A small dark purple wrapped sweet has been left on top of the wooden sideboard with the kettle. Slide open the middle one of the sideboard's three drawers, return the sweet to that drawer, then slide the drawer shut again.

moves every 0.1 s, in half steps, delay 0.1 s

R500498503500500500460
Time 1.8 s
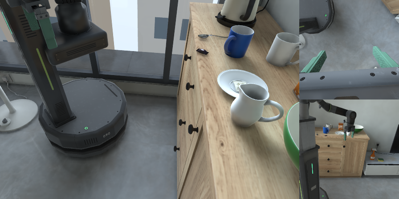C544 R437563372500600500564500423110e426471458

R511510507502502499460
R528528514503506498460
R550548522506510495500
R563562529508514491467
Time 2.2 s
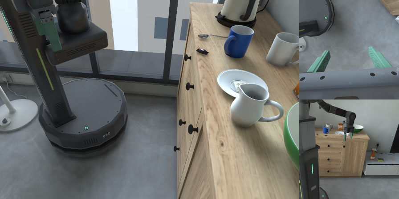C544 R443569374502600503561501421070e429472456

R570570532508516491500
R573572532508516491500
R573572532510516490500
R573572532510516490500
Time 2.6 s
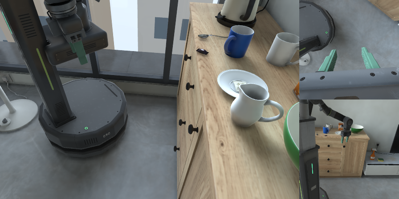C544 R459585380510599509551503414058e436476451

R574572531510516490500
R573574532510516490500
R573574532508516491500
R574572531508516491500
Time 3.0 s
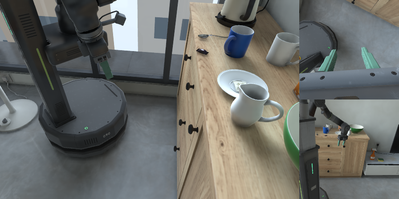C544 R475602386518597515540507409058e445482444

R574572531510516490500
R573572532510516490500
R572572530510516490500
R570574529510516490500
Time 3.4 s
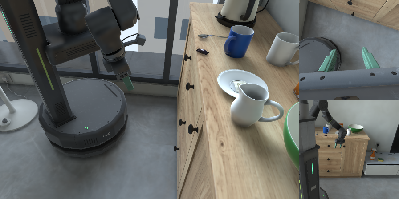C544 R492618393526595519529511405058e455491438

R569578527510516490500
R568578529508516491500
R565578528508516491500
R564580527510516490500
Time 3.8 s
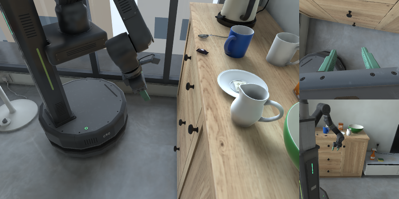C544 R507636399535591522518517403058e466503432

R562582525509516488500
R561584526509516488500
R560584525510516490500
R558584523508516491500
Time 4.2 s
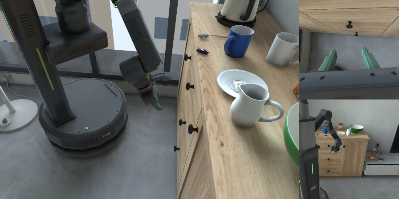C544 R520655404544586524508523403058e476519427

R557586524508516491500
R554588524510516490500
R550586522510516490500
R548582519507516489500
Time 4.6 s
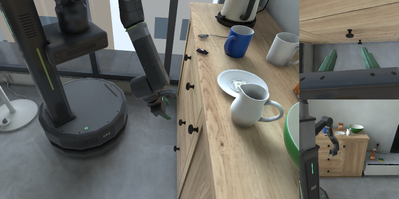C544 R532674409552582525498530405058e485538424

R541570517505514491500
R530550512505510494500
R516528508
R504510502500502497500
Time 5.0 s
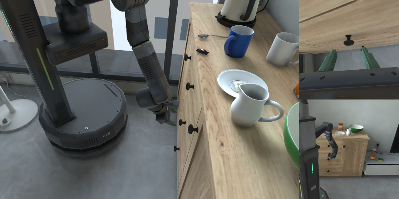C544 R539686412558578523492534406058e489550424

R500500500
hold
hold
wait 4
R513514507
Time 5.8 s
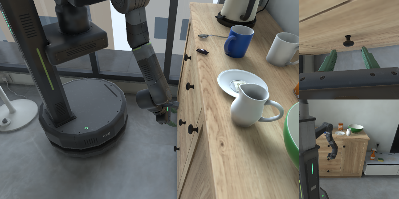C544 R539686412558578523492534406058e488550423

R527532512
R532542515
R532542515
R529538515
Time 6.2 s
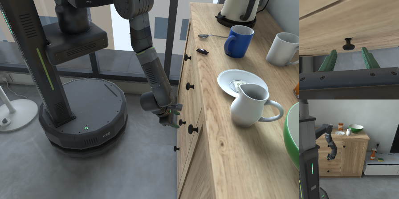C544 R545693414558578523492534406058e493559426

R523530510500500500500
R512516506
hold
hold
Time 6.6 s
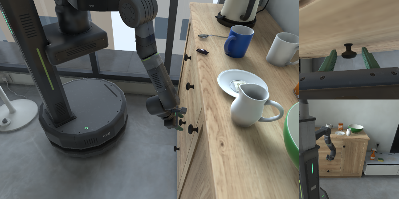C544 R549699416558578523492534406058e495564428

R500498500500500500460
R500498500500500500460
R498498501500500500460
R498498501500500500460
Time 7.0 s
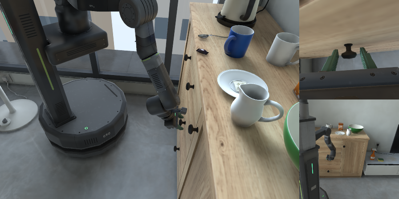C544 R549699416558578524492534406034e495564428

R498498501500500500466
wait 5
R477498503
R452498504
R422498507
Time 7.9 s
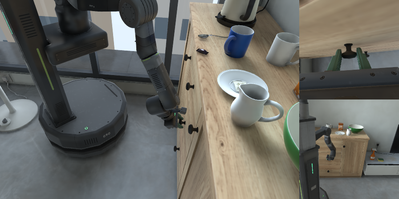C544 R547699416558578523492534406034e493563426

R405498508
R393498509
R392498508
R392498508
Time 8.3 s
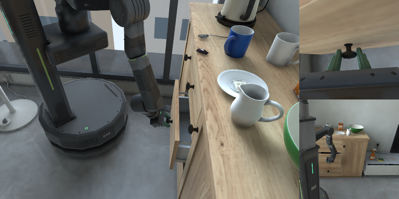C544 R527699418559578522492533406034e484559417

R392498508
R391498509
R392498508
R395498508
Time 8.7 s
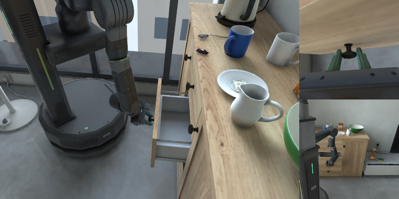C544 R505699420559578522492533406034e471558408

R401498506
R421498506
R442498504504500502520
R468498502
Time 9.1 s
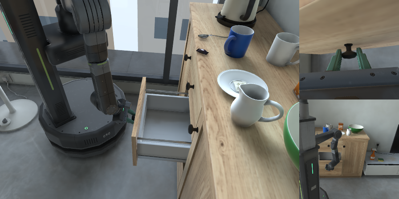C544 R487699422558578522492533406034e459559401

hold
R497498500503500500500
hold
R500500503
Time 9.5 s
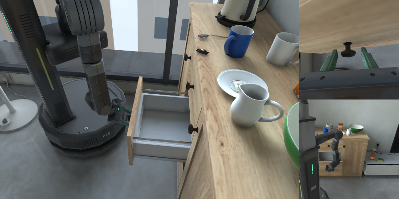C544 R484699421558578523492534406054e457559400

hold
hold
hold
R485480494
R469456489
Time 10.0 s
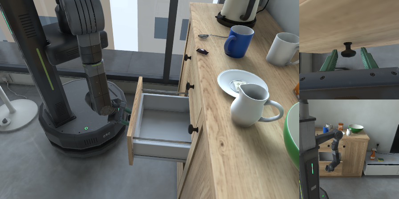C544 R483697421558578524492535407054e456557400

R459432483
R457416483503500500500
R469404489511504504500
R486396498516510508500
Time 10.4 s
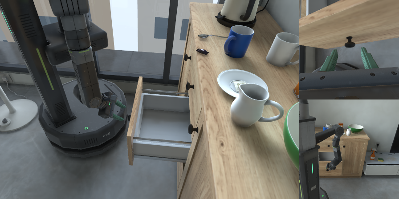C544 R475680417558578525490538408054e448540400

R504394505516508511500
R513394507514504512474
R523398507511500514500
R532400508507498515500
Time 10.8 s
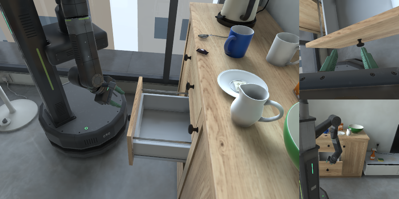C544 R477657418552580531482546413042e450516412

R544406511504496515500
R553410512501496514500
R560416512499496516500
R564420511497496515500
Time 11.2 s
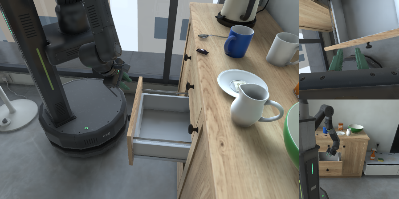C544 R488637420541585533479544413028e457498431

R570422512495496514500
R570424512495498514500
R570424512493502513500
R570424512491504512500
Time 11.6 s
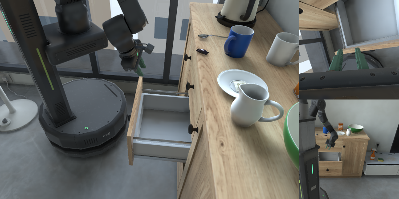C544 R503620422531590530476538411028e461487448

R571424510491504512500
R571424510493506513500
R571424510493508513500
R570424509490510513500
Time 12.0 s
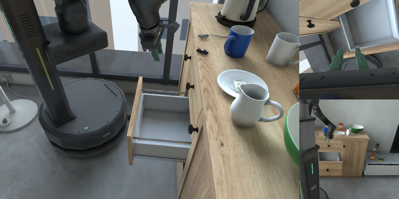C544 R519603424523594523468530410028e463482461

R573428509490512513500
R577432508490514513500
R584446503489518516500
R590458501488520517500
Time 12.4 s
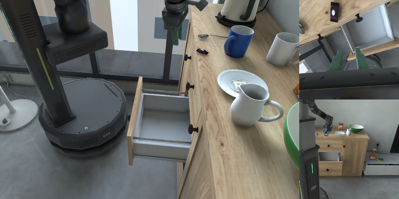C544 R536589425514598513456518412028e468482469

R594474498486522518500
R589488494486522518500
R569498495488518514500
R548502496492514509500
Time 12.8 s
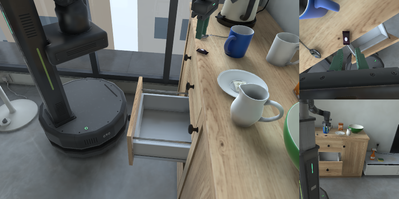C544 R555585424502600503441503419028e482492470

R522500498495508504500
R504500499
hold
hold
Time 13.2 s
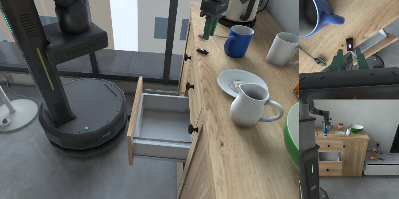C544 R558586424500600500438500421028e485494470

hold
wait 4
R492516503
R489536506500502500500
R491544505
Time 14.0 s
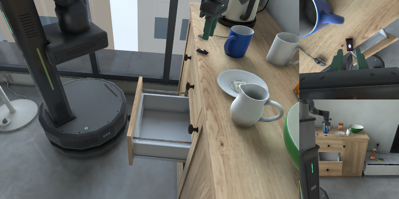C544 R557588424500600501438500421028e485495470

R492540503
R494536502
R496532501
R498528501
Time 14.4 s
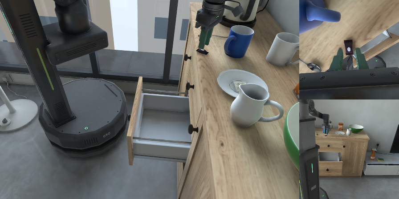C544 R556596424500600501438500422028e486496469

R498524501
R498514501
hold
hold
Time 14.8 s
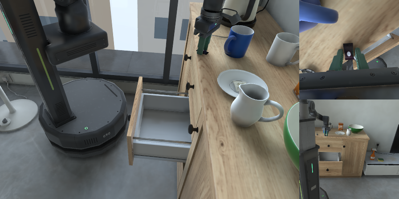C544 R556602424500600501438500422028e488498469

R498498501500500500490
hold
hold
hold
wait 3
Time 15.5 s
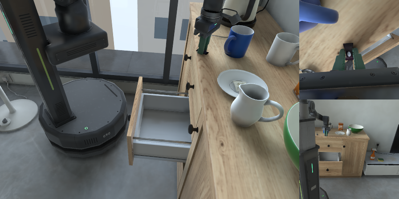C544 R556602425500600501438500422018e488498469

hold
R497472500
R493448501
R477444503
R455458504
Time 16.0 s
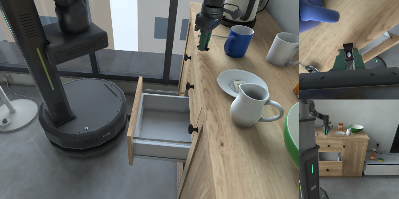C544 R556596424500600501438500422018e486496469

R428478505
R409502507
R402528508
R408550508
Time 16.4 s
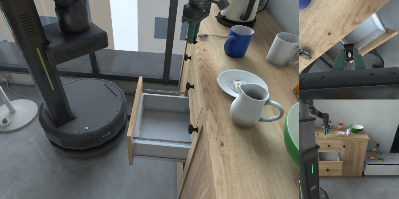C544 R542592426500600501438501422018e476486471

R426572506
R450590504
R472602504
R488606504
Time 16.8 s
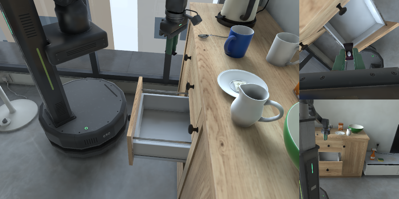C544 R525610427500600501438501422018e476487468

R496606501
R498608501
R498608501
R498606501
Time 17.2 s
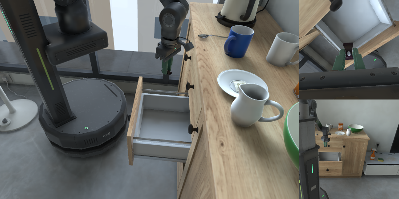C544 R524634427500600501438500422018e488501462

R500602500499500498500
R498596501
R498576501
R498550501
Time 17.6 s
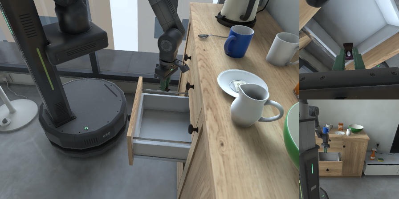C544 R524656427500600501438500422018e497516458

R498524501
hold
hold
hold
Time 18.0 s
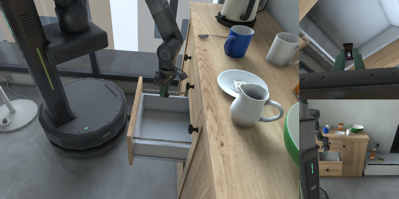C544 R524661427500600500438500422018e499518457

R500522500
R500550500
R500576500
R500592500
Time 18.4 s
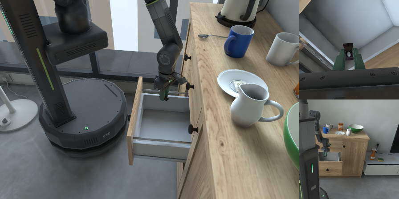C544 R524669427500600500438500422018e501523456

R498600501
R498600501
R498600501
R500600500
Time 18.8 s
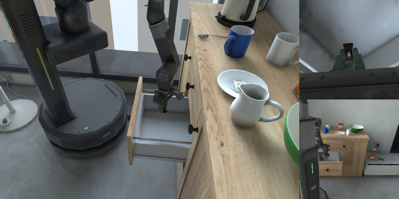C544 R524691427500600500438500422018e507542453

R500592500
R500578500
R498556501
R498538501
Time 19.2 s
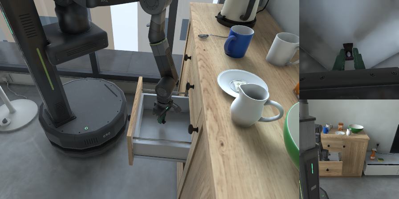C544 R524711427500600500438500422018e511564452

R500530500
R500526500500500500513
R500514500
hold
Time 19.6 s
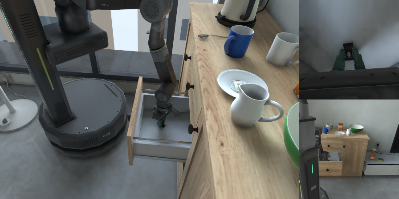C544 R524717427500600501438500422018e511569452

R498498501
hold
hold
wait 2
R500472500
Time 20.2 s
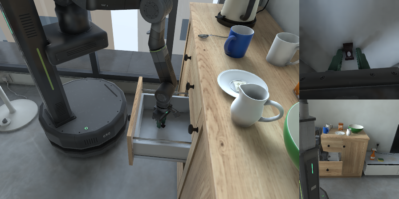C544 R524717427500600500438500422031e511570452

R500442500
R500416500
R498400501
R500390500
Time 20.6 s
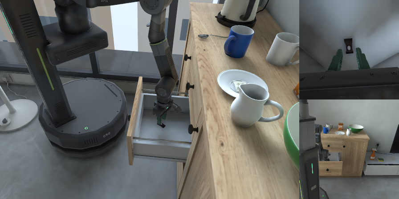C544 R524706427500600500438500422031e510559452

R500390500
R500390500504494495500
R500390503507490489500
R492390503510486487500
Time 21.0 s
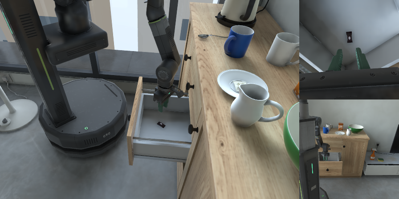C544 R525679427503600502440503420031e503530453

R481396502511484484469
R456416499513486485500
R431438495515492486500
R411464493517496487500
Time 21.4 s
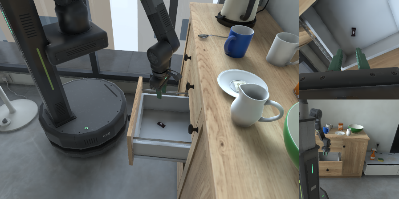C544 R518659427514598511450517415031e490512449

R400484492517500487500
R394494491517504487500
R395496492515508483500
R395500492512512480500
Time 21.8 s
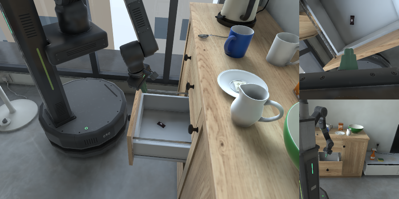C544 R499655426523595522451531418000e478509437

R397506491510516480500
R405524488507518479500
R416544489504518479500
R441570493500516480500
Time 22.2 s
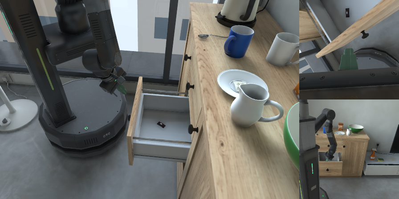C544 R475659423543587524448546428000e453516414

R464590495497510480500
R485602497492506481500
R498604497488504481500
R506600498484502482500
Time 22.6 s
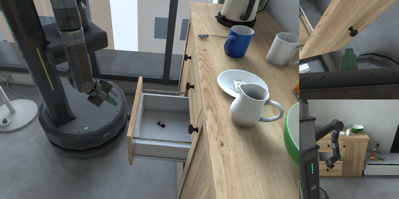C544 R468679422557580517449551430000e441542398

R510592497481500485500
R528570496484498489500
R545544496489498493500
R550520496
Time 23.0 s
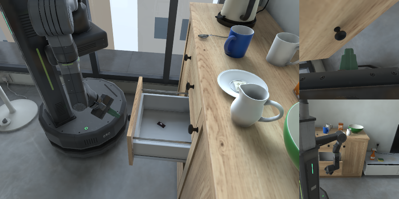C544 R472697421565576509455548425000e440561394

R547504499
R556498497
R566498497
R586500494
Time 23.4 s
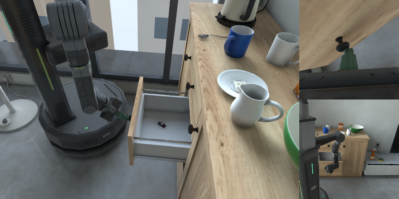C544 R483698420565576508455547424000e452561398

R598500492
R605500492
R605500492
R604498493
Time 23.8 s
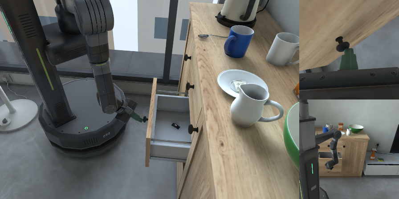C544 R504698418565575508455547424000e470560407

R604498493
R604498493
R604498493
R592498495
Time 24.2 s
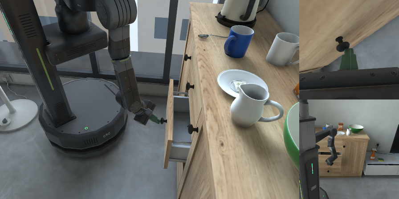C544 R525698416565576508455547424000e483560417

R578498496
R554498498
R539498498
R530498500
